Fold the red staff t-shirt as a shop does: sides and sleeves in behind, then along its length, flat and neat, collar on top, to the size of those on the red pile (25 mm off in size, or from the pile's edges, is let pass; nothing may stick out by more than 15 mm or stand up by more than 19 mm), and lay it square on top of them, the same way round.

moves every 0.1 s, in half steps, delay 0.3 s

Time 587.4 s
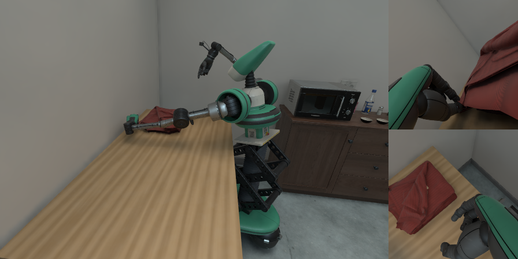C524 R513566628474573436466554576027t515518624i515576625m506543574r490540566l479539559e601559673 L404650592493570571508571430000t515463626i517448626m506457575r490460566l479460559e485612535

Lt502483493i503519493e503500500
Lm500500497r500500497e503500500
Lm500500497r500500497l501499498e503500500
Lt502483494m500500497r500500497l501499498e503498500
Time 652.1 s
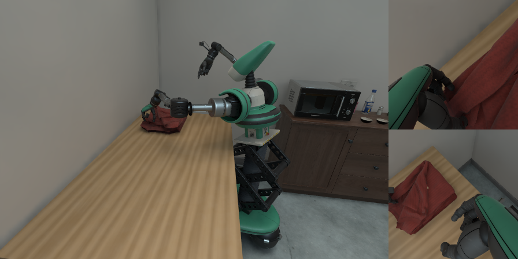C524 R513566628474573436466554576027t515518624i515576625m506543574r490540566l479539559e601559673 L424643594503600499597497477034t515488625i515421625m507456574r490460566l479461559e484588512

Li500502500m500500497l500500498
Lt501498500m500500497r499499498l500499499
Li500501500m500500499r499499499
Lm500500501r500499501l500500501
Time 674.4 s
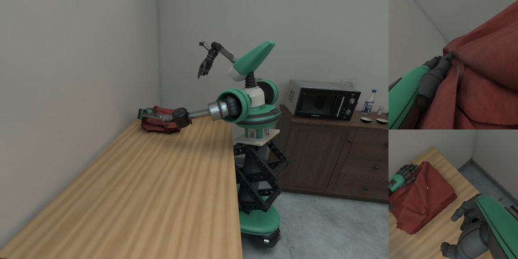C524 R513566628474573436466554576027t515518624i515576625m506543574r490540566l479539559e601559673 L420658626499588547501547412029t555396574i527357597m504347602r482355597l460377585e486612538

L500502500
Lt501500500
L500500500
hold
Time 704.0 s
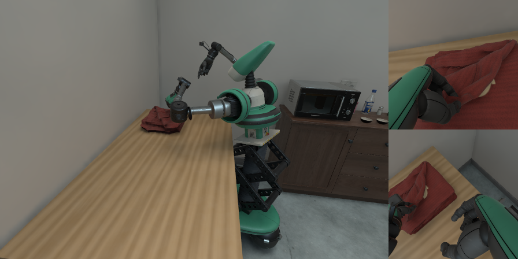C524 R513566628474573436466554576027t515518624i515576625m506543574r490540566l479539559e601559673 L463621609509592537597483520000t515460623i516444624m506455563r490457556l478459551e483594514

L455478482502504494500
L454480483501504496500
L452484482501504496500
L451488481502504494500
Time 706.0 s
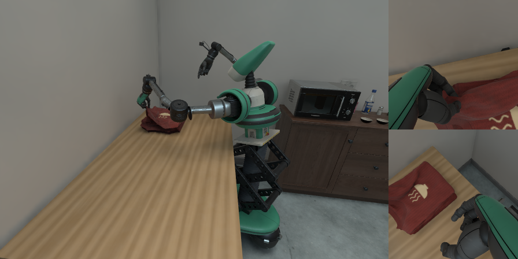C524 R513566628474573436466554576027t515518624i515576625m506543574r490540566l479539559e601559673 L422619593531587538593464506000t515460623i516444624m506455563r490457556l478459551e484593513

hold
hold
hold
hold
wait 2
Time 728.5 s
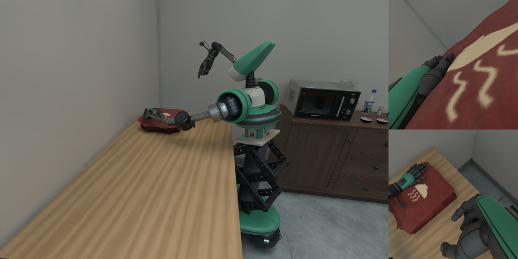C524 R513566628474573436465554576027t515518624i515576625m506543574r490540566l479539559e601559673 L427661636500588547498547412030t556396574i527356596m504347602r482355597l460376584e489620543

hold
hold
L500500500t497499500i500501501
L500498500t495498500r501500501
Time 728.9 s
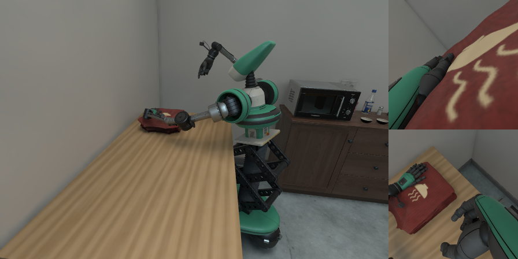C524 R513566628474573436465554576027t515518624i515576625m506543574r490540566l479539559e601559673 L427661636500588547498547412030t556396574i527356597m504347602r482355597l460376584e489620543

L500494500t496499500
L501488498t500500501i500499500m500501500
L501480498r500500499
L501478498t503501500m500500499r499499498
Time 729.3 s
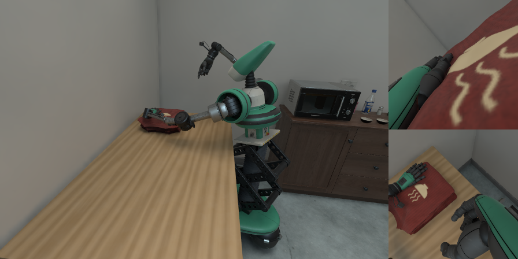C524 R513566628474573436466554576027t515518624i515576625m506543574r490540566l479539559e601559673 L427660636500589547498547411028t553395574i527357598m504347603r483355597l460376584e489620542

L500478500m500499499r499500499
L498482496498502499500i500500499
L496482489498506499500
L495482482500508500500
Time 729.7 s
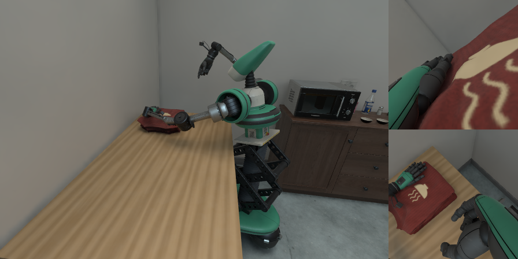C524 R513566628474573436466554576027t515518624i515576625m506543574r490540566l479539559e601559673 L427656636500588547499547412029t554396575i527356597m504348603r482355597l460376584e489619541

L490484475500508500500
L489488470498508499500
L488490468498510499500i500500501
L488492468498508499500
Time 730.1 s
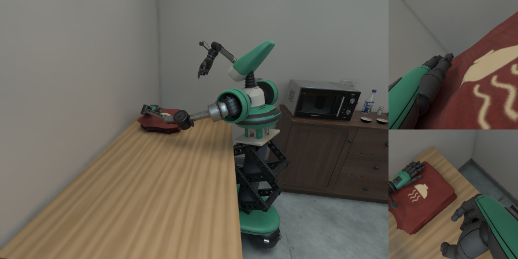C524 R513566628474573436466554576027t515518624i515576625m506543574r490540566l479539559e601559673 L427653633502588547495547412029t555396574i527357596m504347602r482355597l460376584e488617541

L491496471500506500500
L490500472499504502500
L491502474
L491504476i500500499
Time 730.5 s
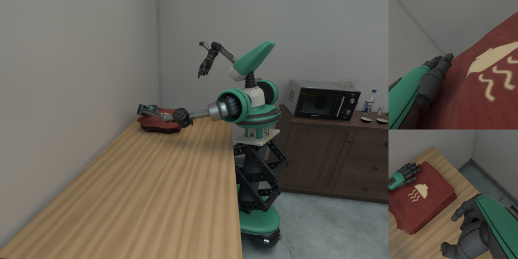C524 R513566628474573436466554576027t515518624i515576625m506543574r490540566l479539559e601559673 L424651627505589546491546412029t555396574i527356597m504347602r482355597l460376584e487614542

L493508478
L494510479
L494510479
L493510481
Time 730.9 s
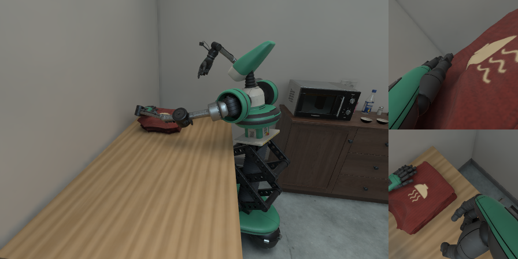C524 R513566628474573436466554576027t515518624i515576625m506543574r490540566l479539559e601559673 L422652621506589545489545412029t555396574i527357597m504347602r482355597l460376584e486613540

L493510483i500500501
L495508488500498500500
hold
L500500497
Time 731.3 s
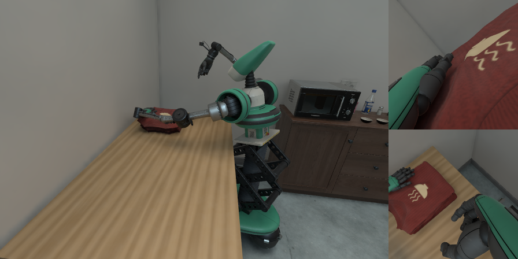C524 R513566628474573436466554576027t515518624i515576625m506543574r490540566l479539559e601559673 L421654617506589545489545412029t555396574i527356596m504347602r482355597l460376584e486613539

Li500500499
L501500498
Li500500499
hold
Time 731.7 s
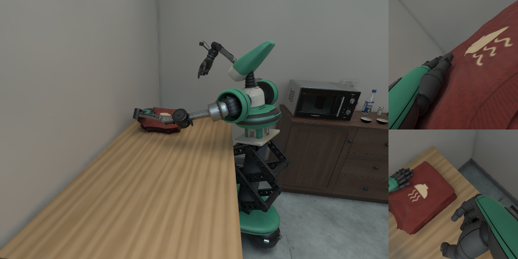C524 R513566628474573436466554576027t515518624i515576625m506543574r490540566l479539559e601559673 L421655616505589545490545411029t555396574i527356597m504347602r482355597l460376584e486614538

L500502500
L500506500500502500500
L502508501
L500510500
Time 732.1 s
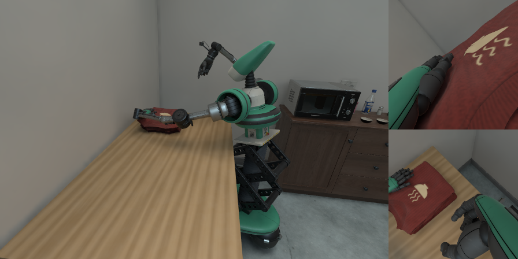C524 R513566628474573436466554576027t515518624i515576625m506543574r490540566l479539559e601559673 L421655616505589545490545411029t555396574i527357596m504347602r482355597l460376584e486614538

L500510500
L500508500
L500508500
L501508498
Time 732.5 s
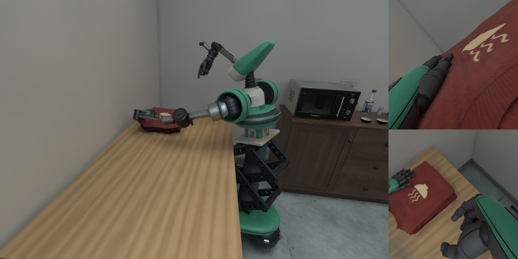C524 R513566628474573436466554576027t515518624i515576625m506543574r490540566l479539559e601559673 L421657616506589545489545411029t555396574i527357596m504347602r482355597l460376584e486614540

L501508498
L500508500
L500508500t501500500
L500508500
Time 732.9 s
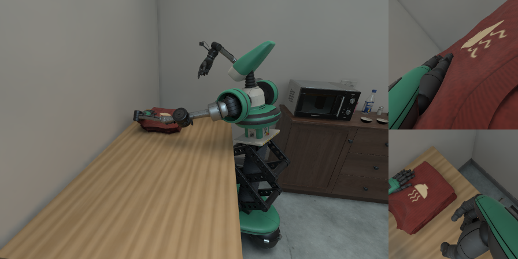C524 R513566628474573436466554576027t515518624i515576625m506543574r490540566l479539559e601559673 L421659616506589545489545412029t555396574i527356596m504347602r482355597l460376584e487614541

L500508500
L500506500t502501500
Lt501501501
Lt500501501i499500501
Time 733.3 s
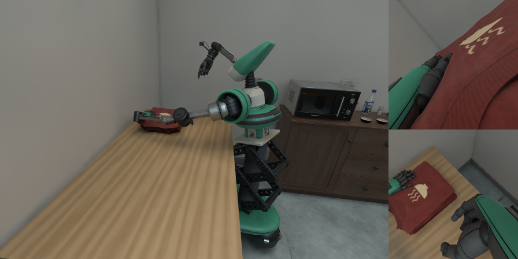C524 R513566628474573436466554576027t515518624i515576625m506543574r490540566l479539559e601559673 L421660616506589545489545412030t556396574i527356596m504346601r482355597l460376584e487613542

hold
hold
Li500501501
Li500501501m500501501
L500508500
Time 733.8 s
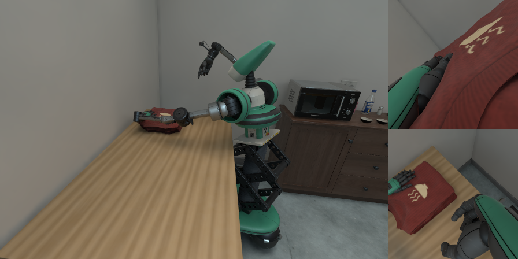C524 R513566628474573436466554576027t515518624i515576625m506543574r490540566l479539559e601559673 L421660616506589545489545411030t556396575i527356596m504346601r482355597l460376584e487613543

L500510500t501500500
L500510500
L501510498m500501502
L500510500
L500512500t499500500m501501502
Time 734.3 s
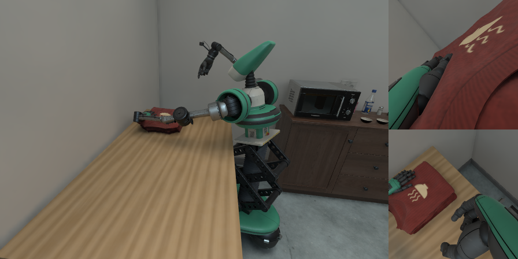C524 R513566628474573436466554576027t515518624i515576625m506543574r490540566l479539559e601559673 L421661616506589545489545412030t555396575i527356597m504346601r482355597l460376584e487613544

L500512500500500500500
hold
L500512500m500501501
L500514500
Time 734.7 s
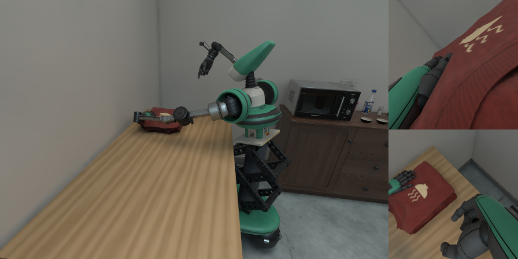C524 R513566628474573436465554576027t515518624i515576625m506543574r490540566l479539559e601559673 L421661616506589545489546412030t556396574i526356597m504346601r482355597l460376584e487613544

Li501501501
Lt502501501m500502502
hold
Li500501500m500503503
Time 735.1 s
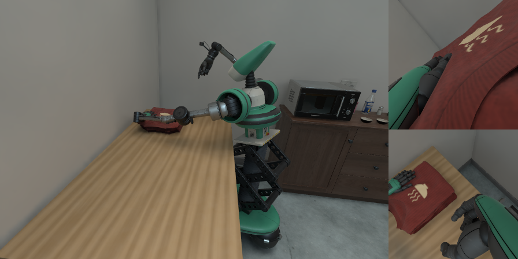C524 R513566628474573436465554576027t515518624i515576625m506543574r490540566l479539559e601559673 L421661616506589545490546412030t554396574i527356597m505346601r482355597l460376584e487612545

L501516498
Lm499502502
hold
L500514500t500500501i500501501
Lm500502502
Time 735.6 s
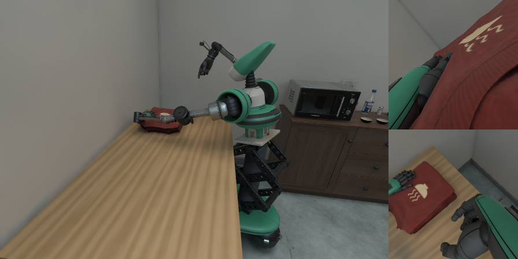C524 R513566628474573436465554576027t515518624i515576625m506543574r490540566l479539559e601559673 L421661616506589545489546412029t556396574i527357597m505347602r482355597l460376584e487612545

Li500501502
L497502500
L498502499t499500501
L501502498i500500501
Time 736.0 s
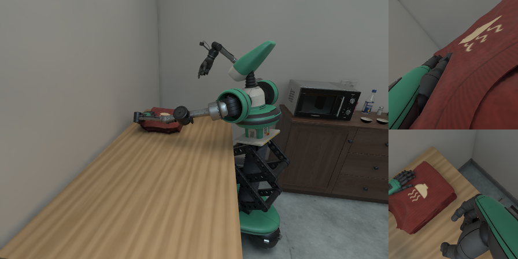C524 R513566628474573436465554576027t515518624i515576625m506543574r490540566l479539559e601559673 L421661616506589545489546412029t557396574i527357596m504347602r482355597l460376584e487612545

L503496497
L501488498t500500501
L500484500i500500499m500501501
L503480500t499500500i500498498m501500500
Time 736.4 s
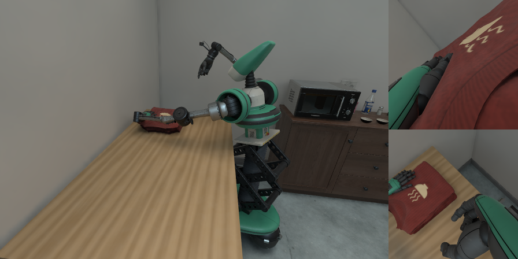C524 R513566628474573436466554576027t515518624i515576625m506543574r490540566l479539559e601559673 L421660616506589545489546412029t556396575i527357597m504347602r482355597l460376584e487613544

L501478498t498499500i500499498m500499499
L501480496t500500499i499500500
L499480492500500500500i500501501m500499499
L500482484497500500500
